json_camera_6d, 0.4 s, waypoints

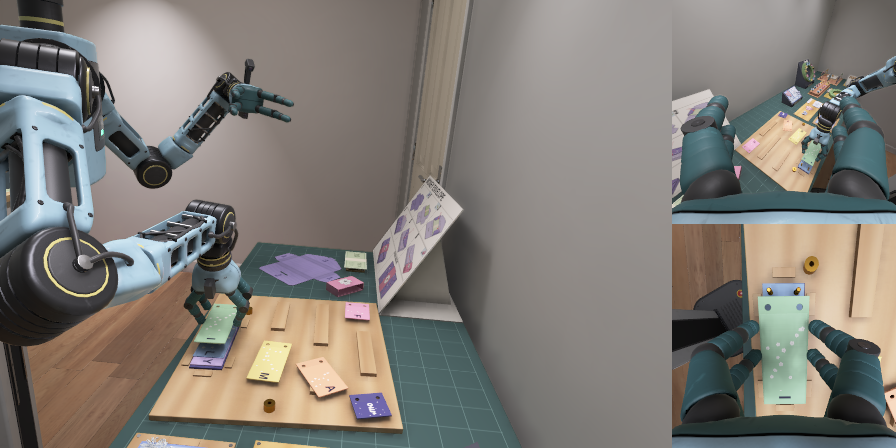R -227 175 818, -7 81 58, 100 7 3, 50, tips 19 -33 131, 19 33 131, -19 34 131, -19 -34 131. L -172 -271 957, 52 43 -74, -83 2 -56, 112, tips 19 66 131, 19 -66 131, -19 -66 131, -19 66 131. Base. Camera 481, 7 -96 -29
{"right": {"position": [-0.227, 0.175, 0.818], "rotation": [0.018, -0.580, 0.814, 0.997, 0.071, 0.029], "gripper": 0.050, "thumb": [0.019, -0.033, 0.131], "index": [0.019, 0.033, 0.131], "middle": [-0.019, 0.034, 0.131], "ring": [-0.019, -0.034, 0.131]}, "left": {"position": [-0.172, -0.271, 0.957], "rotation": [0.225, -0.902, -0.368, -0.825, 0.025, -0.564], "gripper": 0.112, "thumb": [0.019, 0.066, 0.131], "index": [0.019, -0.066, 0.131], "middle": [-0.019, -0.066, 0.131], "ring": [-0.019, 0.066, 0.131]}, "base": [0.000, 0.000, 0.000]}

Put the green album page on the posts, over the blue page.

{"right": {"position": [-0.228, 0.174, 0.838], "rotation": [0.018, -0.580, 0.814, 0.997, 0.071, 0.029], "gripper": 0.051, "thumb": [0.019, -0.033, 0.131], "index": [0.019, 0.033, 0.132], "middle": [-0.019, 0.029, 0.130], "ring": [-0.019, -0.027, 0.130]}, "left": {"position": [-0.172, -0.271, 0.957], "rotation": [0.224, -0.902, -0.368, -0.826, 0.025, -0.564], "gripper": 0.112, "thumb": [0.019, 0.066, 0.131], "index": [0.019, -0.066, 0.131], "middle": [-0.019, -0.066, 0.131], "ring": [-0.019, 0.066, 0.131]}, "base": [0.000, 0.000, 0.000]}
